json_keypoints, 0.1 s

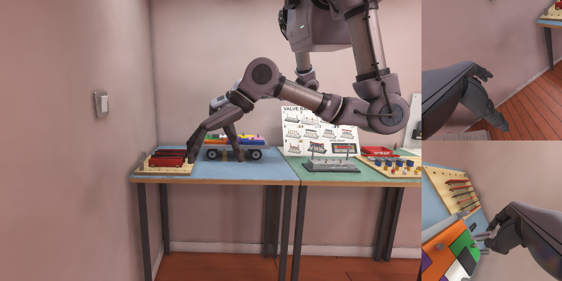R 371 -421 203, 23 -44 -87, 96 25 13, 4, tips 15 33 124, 21 58 126, 5 45 63, -12 43 56, -28 40 51. L 340 301 222, -1 9 -100, -100 4 2, 96, tips 15 12 123, 26 -105 124, 5 -106 125, -16 -106 122, -40 -102 103. Base. Camera 324 891 415, 5 -97 -24, -100 -5 0
{"right": {"points": [343.4, -368.9, 307.5, 359.0, -424.1, 201.5, 382.1, -418.1, 204.5], "thumb": [14.9, 32.5, 123.8], "index": [21.4, 57.8, 125.6], "middle": [5.0, 45.3, 62.7], "ring": [-11.8, 43.0, 55.5], "little": [-27.8, 40.3, 50.7]}, "left": {"points": [341.8, 290.1, 341.7, 282.2, 303.3, 223.2, 398.1, 298.3, 221.2], "thumb": [15.0, 12.0, 123.1], "index": [25.9, -105.4, 124.4], "middle": [5.0, -106.2, 125.3], "ring": [-16.1, -106.3, 121.7], "little": [-39.7, -102.0, 103.2]}, "base": [0.0, 0.0, 0.000]}

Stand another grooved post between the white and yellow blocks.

{"right": {"points": [317.9, -407.1, 305.1, 324.2, -465.1, 199.8, 344.0, -464.0, 202.3], "thumb": [17.0, 41.2, 121.3], "index": [20.4, 49.1, 122.6], "middle": [5.0, 45.4, 62.7], "ring": [-11.7, 43.1, 55.4], "little": [-27.6, 40.4, 50.6]}, "left": {"points": [341.6, 289.8, 341.7, 282.1, 303.3, 223.2, 398.0, 298.4, 221.2]}, "base": [-0.2, 0.0, 0.001]}
